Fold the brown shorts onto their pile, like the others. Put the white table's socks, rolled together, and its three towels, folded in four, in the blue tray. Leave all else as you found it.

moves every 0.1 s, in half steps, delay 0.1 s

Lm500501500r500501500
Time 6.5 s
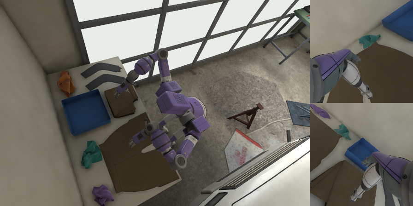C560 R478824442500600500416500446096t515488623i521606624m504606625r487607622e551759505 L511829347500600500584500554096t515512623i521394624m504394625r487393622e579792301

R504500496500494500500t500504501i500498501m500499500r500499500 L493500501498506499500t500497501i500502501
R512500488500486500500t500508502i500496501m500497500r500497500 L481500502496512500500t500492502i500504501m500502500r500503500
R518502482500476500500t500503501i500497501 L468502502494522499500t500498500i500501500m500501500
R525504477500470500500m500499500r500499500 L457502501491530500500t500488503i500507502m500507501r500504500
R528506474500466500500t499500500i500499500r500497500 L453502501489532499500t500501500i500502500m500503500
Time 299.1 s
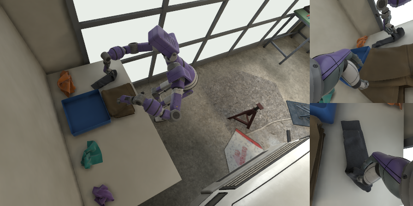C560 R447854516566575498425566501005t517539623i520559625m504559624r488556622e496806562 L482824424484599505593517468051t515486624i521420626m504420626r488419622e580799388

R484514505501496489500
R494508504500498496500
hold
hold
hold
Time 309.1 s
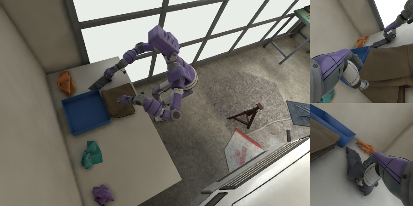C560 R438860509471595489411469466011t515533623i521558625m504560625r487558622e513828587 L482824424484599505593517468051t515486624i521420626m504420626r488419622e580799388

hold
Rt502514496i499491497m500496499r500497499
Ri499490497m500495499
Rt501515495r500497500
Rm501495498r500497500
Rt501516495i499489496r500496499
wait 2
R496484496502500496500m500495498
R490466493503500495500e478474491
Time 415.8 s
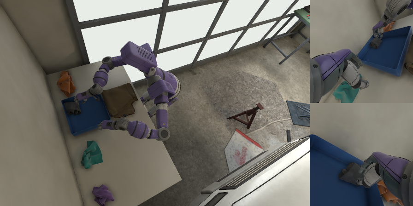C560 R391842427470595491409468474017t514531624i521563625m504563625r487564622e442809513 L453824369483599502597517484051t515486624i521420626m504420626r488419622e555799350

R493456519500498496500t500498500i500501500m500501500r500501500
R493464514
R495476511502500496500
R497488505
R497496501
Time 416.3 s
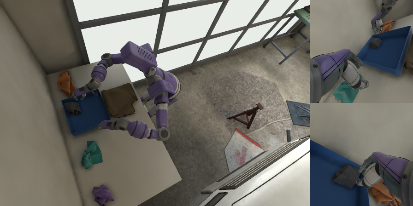C560 R390831432473596492408472473021t515529624i521564625m504565625r487565622e440803516 L453824369483599502597517484051t515486624i521420626m504420626r488419622e556799351

hold
hold
R493500496499498502500t500499500i500501500m500501500r500501500
R485500490t500498500i500503500m500503500r500503500
R476502486498496504500
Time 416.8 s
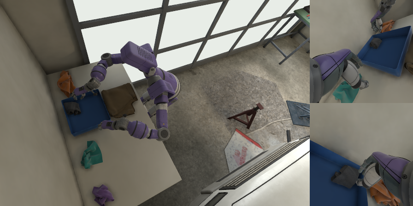C560 R389831431473596492408472472022t515528624i521565625m504565625r487565622e440803515 L453824369483599502597517484051t515486624i521420626m504420626r488419622e555799351

R470502483497494505500t500497500i500503500m500503500r500503500
R468506484497492505500i500503500m500502500r500502500
R469506482497492505500t500497500i500503500m500503500r500503500
R469508482497492505500t500497500i500503500m500503500r500503500
R469510482497492505500t500497501i500503501m500503500r500503500
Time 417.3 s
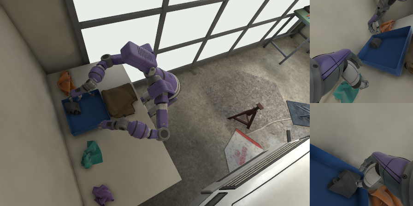C560 R381832427470595488411468468030t515524624i521570625m504570625r487570622e441803512 L453824369483599502597517484051t515486624i521420626m504420626r488419622e555799351

R470514485496492507500t500496501i500503501m500503500r500503500
R472516484498492508500i500502500e501500489
R475522488497490510500t501495500i500504500m500505500r500505500
R478524489495490511500t501499500i500501500m500501500r500501500
R486532493494492513500t500498500i500502500m500502500r500502500
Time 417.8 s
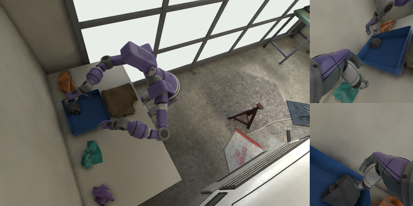C560 R374836423466593484415462462040t515519625i521574625m504574625r487575622e441804509 L453824369483599502597517484051t515486624i521420626m504420626r488419622e555799351

R491536496493496514500t500500499i500500499m500499500r500500499
R497538496492498516500
R498538499492498516500r500499500
R500540500492500516500i500500501
R499538502493500514500t500499501i500501501m500502500r500501500
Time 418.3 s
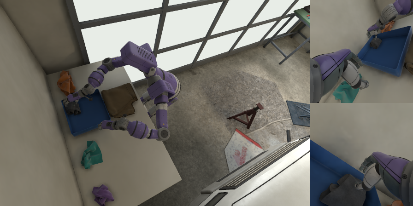C560 R371844421455586477423450461041t515518624i521575625m504575625r487576621e444812511 L453824369483599502597517484051t515486624i521420626m504420626r488419622e555799350

R502538501493500514500
R504536502493500514500t500497500i500503500m500503500r500503500
R510524503498500504500t500496500i500504500m500504500r500504500
R514508507504500491500t500498500i500502500m500501500r500502500e493488510
R522498511508500484500t500493500i500504500m500504500r500505500
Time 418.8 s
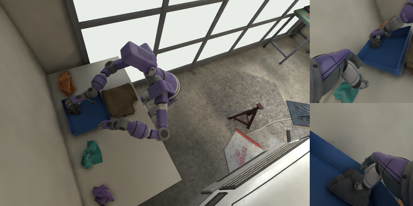C560 R372853422447580473428440464046t515517624i521578626m504578625r487578621e448821511 L453824369483599502597517484051t515486624i521420626m504420626r488419622e555799350

R527498513508500484500t500495500i500502500m500502500r500502500
R523500512506500487500t500493500i500504500m500504500r500504500
R516500508504500493500t500497500
Rt500499500
R504500502
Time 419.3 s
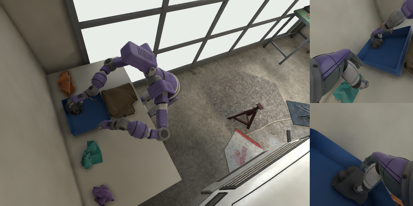C560 R378853424456587478422450461058t515510625i521583626m504583625r487583621e446817515 L453824369483599502597517484051t515486624i521420626m504420626r488419622e555799351

hold
hold
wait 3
R498492499503500495500
R495486497505500489500t500501500
R491480496507500486500
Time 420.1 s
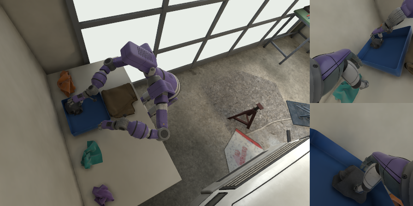C560 R378852425458588479421453461058t515510625i521583626m504583625r487584621e445817515 L453824369483599502597517484051t515486624i521420626m504420626r488419622e555799350

R487482494508500484500r500498500
R483486494508500484500t500505500i500497500m500498500r500494500
R479492492507500486500t500502500i500498500r500498500
R478498489t500502500r500499500
R478502489t500508499i500496499m500497499r500499500
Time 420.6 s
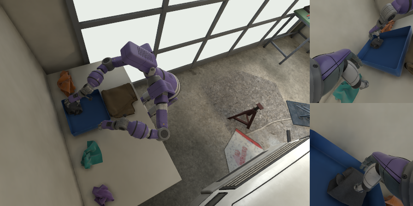C560 R374849423470594485416466458053t515513625i521581626m504582626r487580621e443809510 L453824369483599502597517484051t515486624i521420626m504420626r488419622e555799350

R482510491498500504500t500501500i500499500m500499500
R487516494497500505500t500506500i500496500m500497500
R495524497497500505500t500498500i500499500m500499500
R498528499t500499500i500498500m500498500r500499500
R500524500501500498500
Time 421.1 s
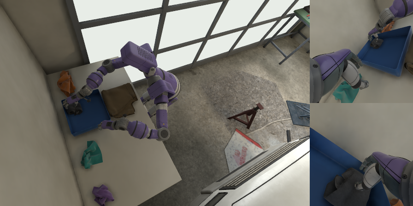C560 R371853421467593483417463458045t515518624i521578625m504579625r487579621e444810505 L453824369483599502597517484051t515486624i521420626m504420626r488419622e555799350

R500522500504500491500t500499500i500499500m500498500r500498500
R498514499507500486500t500504500i500498500m500499500r500494500
R500512500509500482500t500509499i500495499m500498499
R500510500507500486500t501511498i500493499m500497499r500495500
R500508500505500489500t501506499i500495500m500497500r500497500
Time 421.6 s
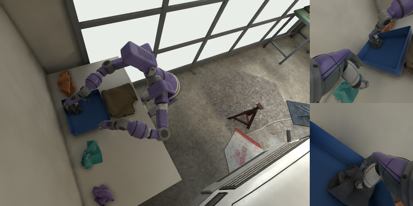C560 R371857421478597488413475456033t515526623i521572625m504575624r487573621e444809501 L453824369483599502597517484051t515486624i521420626m504420626r488419622e555799351

Rt500501500i500498500r500497500
Rt500498501m500498500r500497500
Rt500498501m500499500r500497500
Rt500497501
Rr500498500
R500504500503500499500i500500501r500499500
R500506500505502494500t500496501i500501501r500502500
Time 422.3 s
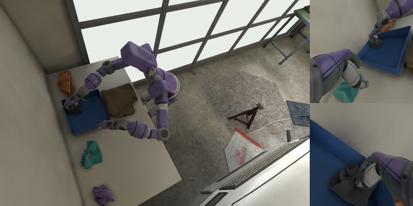C560 R371857421481598490413478456030t515527623i521571625m504573625r487568622e444808499 L453824369483599502597517484051t515486624i521420626m504420626r488419622e555799350

R502506501507502490500t499495501m500498500r500504500
R503506504506500487500e499484484
R503506504504500491500t500499501i500497500m500496501r500499500
R503504504503500495500t500506499i500495499m500499500r500495500
R505506503t501514497i500490498m500497499r500494500
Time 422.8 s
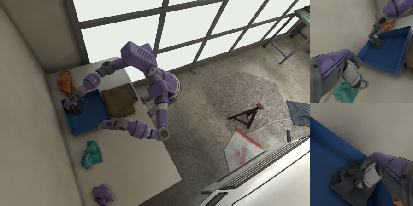C560 R372858422488599494411487456030t515525624i521571626m504571626r487571622e444805496 L453824369483599502597517484051t515486624i521420626m504420626r488419622e556799351

R507504504502500496500t502519495i500487497m500495498r500495500
R507504504
R504504504t501513496i500490497m500496499r500497500
R504504502501500498500m500496499r500497500
R504504502t501511496
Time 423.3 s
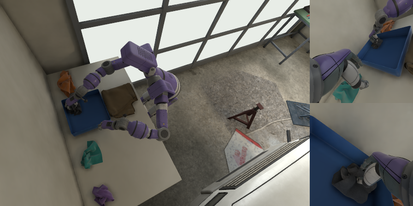C560 R373858423490599495411489456014t516537622i521565625m504567624r487566622e444805497 L453824369483599502597517484051t515486624i521420626m504420626r488419622e556799351

Ri499490497r501497499
Rm500496499
hold
hold
Rt501511496r500497500
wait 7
R502498501
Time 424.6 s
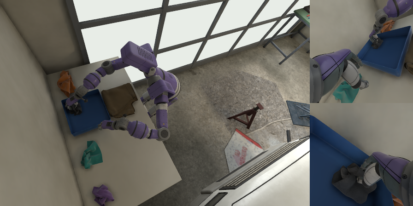C560 R374858423490599495411489456013t516537622i521564624m504566624r487563622e444805497 L453824369483599502597517484051t515486624i521420626m504420626r488419622e556799351

R502490501501500498500
R504484500
R504478500501500498500
R504476500i500490498
R504476500501500498500
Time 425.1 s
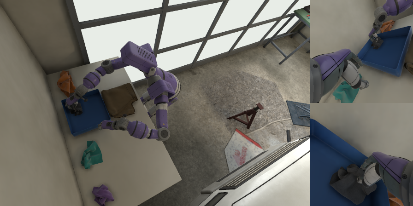C560 R375854423492600496411491456012t516537622i521564624m504565624r487562622e443804498 L453824369483599502597517484051t515486624i521420626m504420626r488419622e556799351

R504482500t500512496
R503486499i500490497m500497500
Rr500498499
Rt501513496i499489497m500496499
Rr500497500
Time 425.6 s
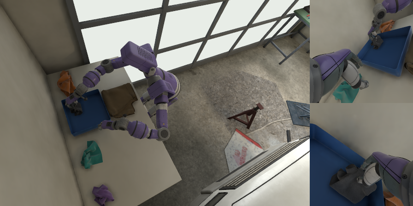C560 R375851423492600496411491456012t516537623i521563625m504564624r487562622e442803499 L453824369483599502597517484051t515486624i521420626m504420626r488419622e556799351

hold
Rt501514495i500488496m501496499
Rr500498499
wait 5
Rt500515495
hold
Rm500496499r500498500
R500494500i500488496
R501484498
R502472496499500502500
R503462495498500504500r501498499
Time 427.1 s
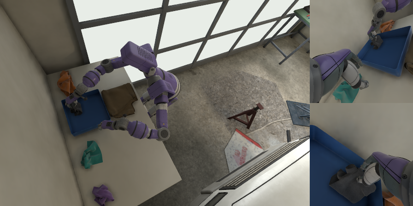C560 R376849423492600496411492456011t517537623i521563625m504563625r487560622e442802499 L453824369483599502597517484051t515486624i521420626m504420626r488419622e556799351

R500456496497500505500
R500452496497500505500
R500454496497500505500i499487496e492476507
R498456495497500505500
R496456496497500505500
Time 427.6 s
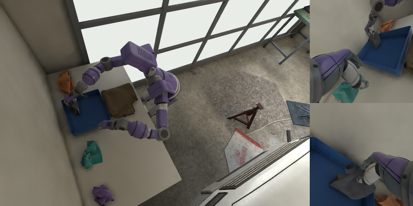C560 R376837421488599494411486456011t517537623i521563625m504563625r488560622e441798500 L453824369483599502597517484051t515486624i521420626m504420626r488419622e555799351

R494454495497500505500t500516494m500495498r500498500
R492454494497500505500
R491456491497500505500
R491462491497500505500
R492472494r500498499
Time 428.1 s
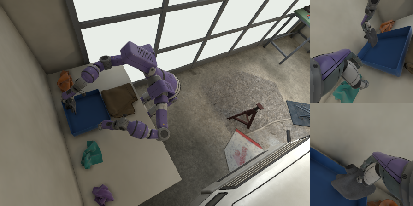C560 R374826419483598492412481456011t517537623i521563626m504563625r488560623e440793500 L453824369483599502597517484051t515486624i521420626m504420626r488419622e555799350

R493482496499500502500
hold
hold
hold
hold
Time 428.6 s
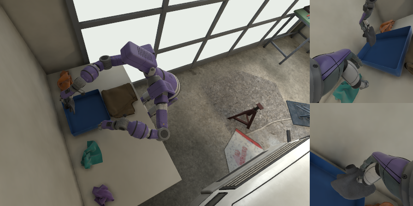C560 R372823419482598491412480457011t517537623i521563626m504563625r487559622e440791498 L453824369483599502597517484051t515486624i521420626m504420626r488419622e555799350

hold
hold
hold
hold
hold
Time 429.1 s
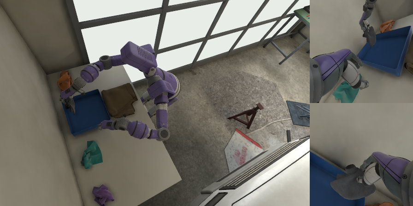C560 R372823419482598491412480457011t517537623i521563626m504563625r487559622e440791498 L453824369483599502597517484051t515486624i521420626m504420626r488419622e555799350

hold
hold
hold
hold
R497500501
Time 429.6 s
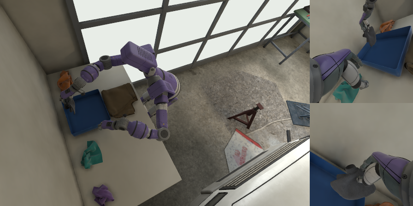C560 R372823419482598491412480457011t517537623i521563626m504563625r487559622e440791498 L453824369483599502597517484051t515486624i521420626m504420626r488419622e555799350

R488502501498498504500
R479506501497498505500
R470516503496496509500
R468522502494496513500
R478532505495496511500
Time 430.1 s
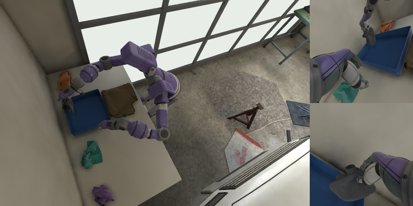C560 R367825419478597488414475455011t517537623i521563626m504563625r487559622e440792498 L453824369483599502597517484051t515486624i521420626m504420626r488419622e555799350

R496540504
R511542505
R521540508501498498500e497516521
R527534509503498495500
R534532508504498493500
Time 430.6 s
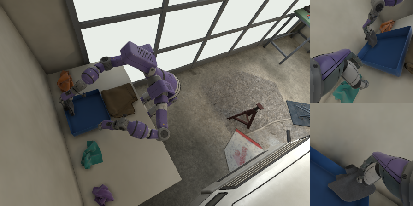C560 R369835420476596487416473454011t517537623i521563626m504563625r487559622e440798503 L453824369483599502597517484051t515486624i521420626m504420626r488419622e555799350

R537530507504498493500
R538526508503498495500
R538524508503500495500
R541524507504498493500
R539524506505498494500
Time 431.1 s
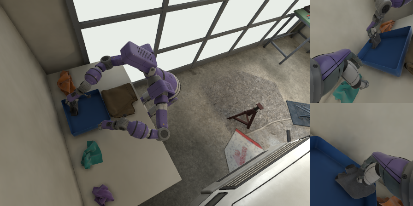C560 R380842422481598489415479452011t517537623i521563626m504563625r487559622e441803508 L453824369483599502597517484051t515486624i521420626m504420626r488419622e555799350

R538526505505498494500
R531530504504498493500
R523536503504498491500
R504540500506498487500
R486538493507498486500
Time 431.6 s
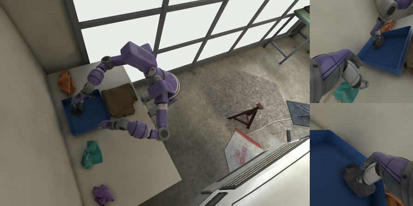C560 R387850424488599493415486450010t517537623i521562626m504563625r487559622e441806510 L453824369483599502597517484051t515486624i521420626m504420626r488419622e555799350

R470530489510500485500
R463522489509500487500
R467512490507500490500
R477510493503500495500
R488504496
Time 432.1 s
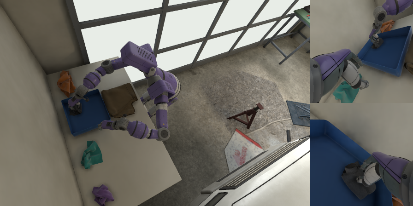C560 R380856421500600500414500449010t517537623i521562625m504562625r487559622e443804497 L453824369483599502597517485051t515486624i521420626m504420626r488419622e555799350

hold
R497502501
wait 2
R498500499
R496496498500502500500
R493494496501504498500
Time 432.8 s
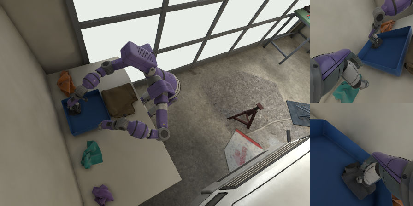C560 R379856421500600500414500449010t517537623i521562625m504562625r487559622e444803495 L453824369483599502597517484051t515486624i521420626m504420626r488419622e555799350

R491494496503504499500
R487498494503504499500
R487504496501504498500
R488506496
R493506496
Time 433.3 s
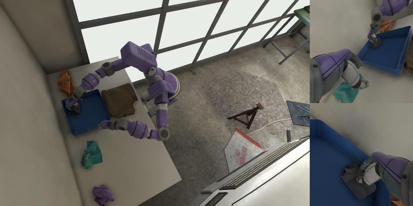C560 R376855420501600501412502452010t517537623i521562625m504562624r487559622e445801489 L453824369483599502597517485051t515486624i521420626m504420626r488419622e555799350

hold
R500502500
hold
hold
hold
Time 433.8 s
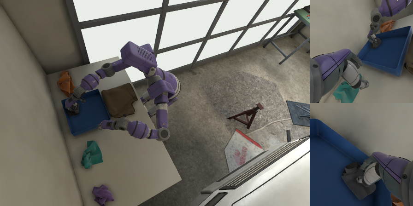C560 R376856420501600501412502452010t517537623i521562625m504562624r487559622e446801487 L453824369483599502597517484051t515486624i521420626m504420626r488419622e555799350

hold
R498502499
Rt500515495m500496499
Rt500513496i499489497m500497499
Rt500512496i499490497
R500500500t499508497i500493498m500498499r500500499
Rt499500499i500498499m500501500r500503500
R497500501501500503500t499493501i500503500m500503501r500507500
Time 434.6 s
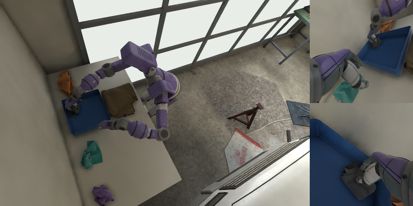C560 R375856420501600501412502452012t516535624i521562626m504562625r487559622e446801487 L453824369483599502597517484051t515486624i521420626m504420626r488419622e555799350

Rt499495501m500502501r500505500
R500500500t499492500i500506499m500505500r500506500
Rt499495500i501503500m500502500r500502500
R500498500497500501500t499492500i501507500m500505500r500505500
R500496500496500503500t499494500i500503500m500502500r500503500
